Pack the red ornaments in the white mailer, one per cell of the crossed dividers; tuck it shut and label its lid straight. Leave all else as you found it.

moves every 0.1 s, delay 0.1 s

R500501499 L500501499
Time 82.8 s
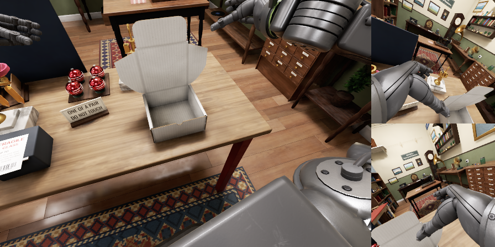C551 R521535357421542544542486589080t513490603i518589604m503590605r489590602l476588586e615543292 L421538340583544534543488411081t513510603i518411604m503411605r489410602l476412586e381554239 E472551

E510499
E534496
E568492
L500500498 E601488
E624486
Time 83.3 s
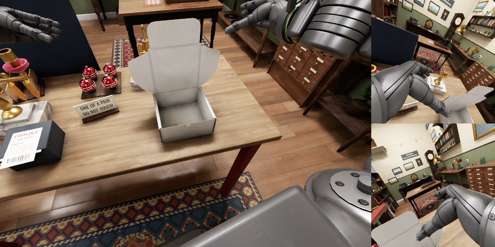C550 R541536352429542556556486582080t513490603i518589604m503590605r489590602l476588586e623543274 L439538351587544520528487405081t513510603i518411604m503411605r489410602l476412586e383555257 E481550

E629485
E617487
E588490
hold
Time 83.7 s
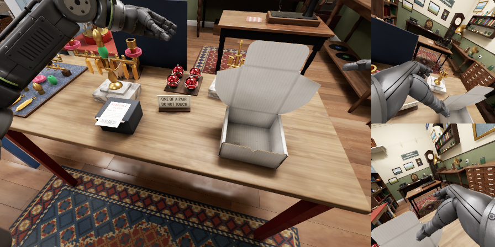C547 R595537316465542584589486544080t513490603i518589604m503590605r489590602l476588586e628544208 L505539365586544475478487403081t513510603i518411604m503411605r489410602l476412586e411556311 E511547

hold
hold
hold
hold
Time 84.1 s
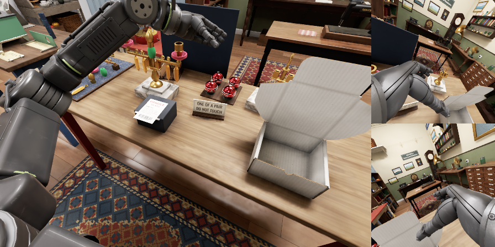C546 R605537304476542588594486532080t513490603i518589604m503590605r489590602l476588586e624545192 L522540364582544464466487407081t513510603i518411604m503411605r489410602l476412586e422556321 E518546

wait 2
R499500498 L499500499
R499496498e501496501 L499496499e502494501
R499490498e501490502 L499490499e501489501
R499482499e501482502 L500482499e501480501
R499476499e501478503 L499476499e502474501
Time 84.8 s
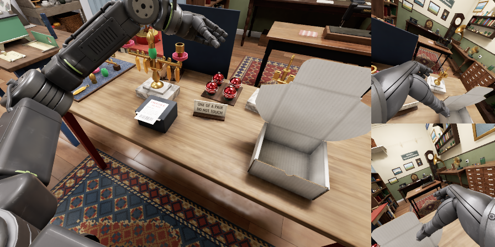C546 R605537303476542588594486532080t513490603i518589604m503590605r489590602l476588586e624544191 L522540363582544464466487407081t513510603i518411604m503411605r489410602l476412586e422555322 E518546

R500471499e502479505 L499471499e503472501
R500471499e502479505 L499471499e503472501
R499474499e502480505 L500474499e503474501
R499477499e502480504 L500477499e502476501
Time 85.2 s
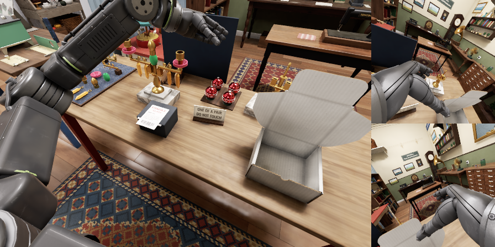C546 R605535303476542588594486532080t513490603i518589604m503590605r489590602l476588586e624544192 L522538364582544464466487407081t513510603i518411604m503411605r489410602l476412586e423554322 E518546

R499478499e502479502 L499478499e502477500
R500475499e501476502 L499474499e501473501
R500476499e501476502 L499475499e501474500
R500476498e501476502 L499476499e501474500
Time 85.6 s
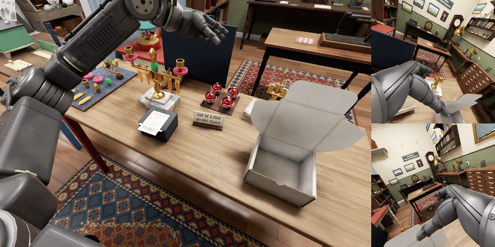C546 R605535303476542588594486532080t513490603i518589604m503590605r489590602l476588586e624544192 L522538363582544464466487407081t513510603i518411604m503411605r489410602l476412586e423554322 E518546

R499474498e501475502 L499475499e501473500
R499473499e501473503 L499473499e502472500
R499473499e501473502 L499473499e501471500
R499475499e501475503 L499474499e501472500
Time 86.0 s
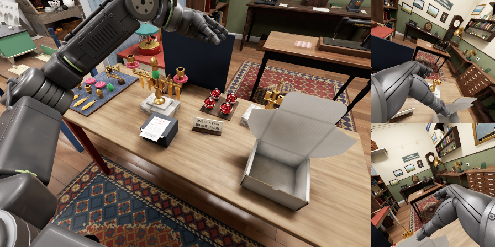C546 R605535303476542588594486532080t513490603i518589604m503590605r489590602l476588586e624544192 L522538364582544464466487407081t513510603i518411604m503411605r489410602l476412586e423554322 E518546

R499476499e501476502 L499476499e501473500
R499477498e501478502 L499477499e501475500
R499478498e501478502 L499478499e501476500
R499477498e501476501 L499477498e501475500
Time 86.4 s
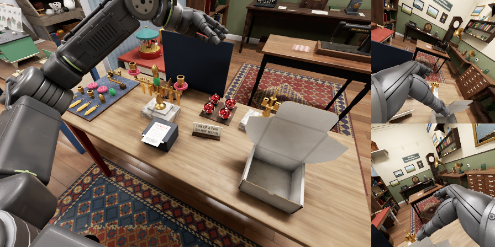C546 R605535303476542588594486532080t513490603i518589604m503590605r489590602l476588586e624544192 L522538364582544464466487407081t513510603i518411604m503411605r489410602l476412586e423554322 E518546

R499478499e500472500 L499478498e500474500
R499482499e500475499 L499482499e500477500
R499490499e500483500 L499489499
Re501494501
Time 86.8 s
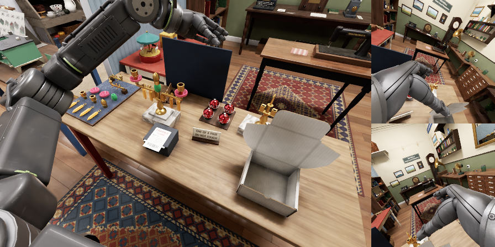C546 R605537303476542588594486532080t513490603i518589604m503590605r489590602l476588586e624544191 L522539363582544464466488407081t513510603i518411604m503411605r489410602l476412586e422555322 E518546

L499499499
hold
hold
hold
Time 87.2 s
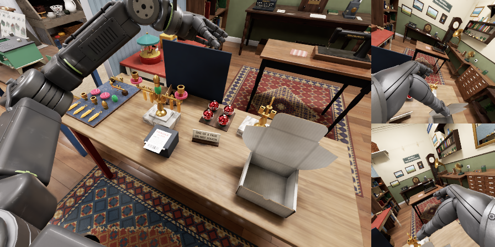C546 R605537303476542588594486532080t513490603i518589604m503590605r489590602l476588586e624544191 L522540363582544464466487407081t513510603i518411604m503411605r489410602l476412586e422556321 E518546

hold
Lr500503501
Li501500500m501500500r500520500l501510505
Li502500500r501549484l504536503
Lm502500500r502551462l506553484
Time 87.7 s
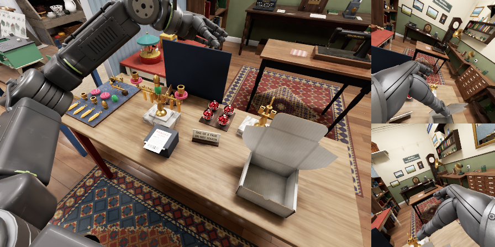C546 R605537303476542588594486532080t513490603i518589604m503590605r489590602l476588586e624544191 L522540363582544464466487407081t513510603i519411604m504411605r490434601l478425591e422556321 E518546

Lr502533458l505543462
Lr501510471l502519463
Ll501503480
Lr500500497l500499493
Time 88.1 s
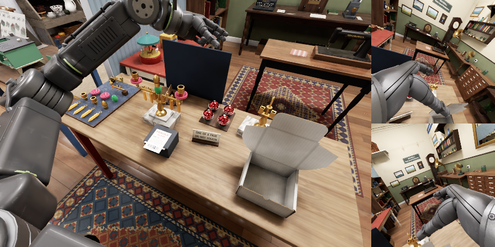C546 R605537303476542588594486532080t513490603i518589604m503590605r489590602l476588586e624544191 L522540363582544464466487407081t513510603i520411604m505411605r491467560l482468555e422556321 E518546

Lr500500498l500499497 B500501499
B501505496
Lr500500498 B502513490
B504522482
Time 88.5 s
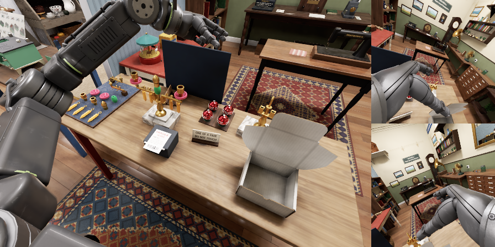C546 R605537303476542588594486532080t513490603i518589604m503590605r489590602l476588586e623544192 L522540364582544464466488407081t513511603i520411604m505411605r491467557l482467550e421556322 E518546

B506531475
Lr500500499 B508539469
B509546464
B510552459
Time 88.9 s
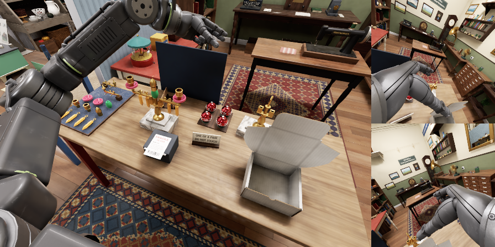C546 R605537304476542588594486532080t513490603i518589604m503590605r489590602l476588586e624545192 L522540364582544464466487407081t513511603i520411604m505411605r491467556l482467550e422556322 E518546

B512558454
B514563450
B515566446
B515569444
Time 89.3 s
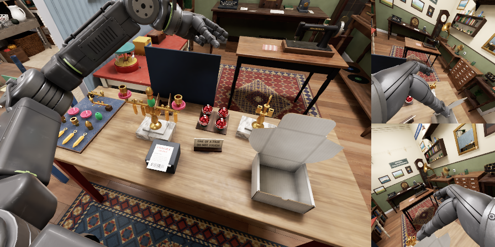C546 R605537304476542588594486532080t513490603i518589604m503590605r489590602l476588586e624545192 L522540364582544464466488407081t513511603i520411604m505411605r491467556l482467550e422556322 E518546

B515572443
B516573442
B516572442
B516571443
